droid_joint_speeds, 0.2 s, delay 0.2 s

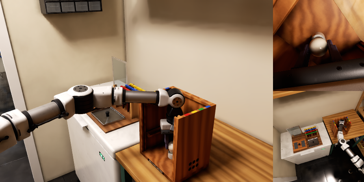R joints 0 92 97 54 83 85 91, 837 -307 923, -1 -1 -100, -58 81 0, 43. Torso joints 687. Base. Camera 103 -623 1504, 77 52 -38, 55 -83 -3

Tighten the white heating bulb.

[-0.02, -0.01, -0.03, 0.03, 0.00, -0.01, 0.50, 0.64, 0.000, 0.000, 0.000, 0.00]
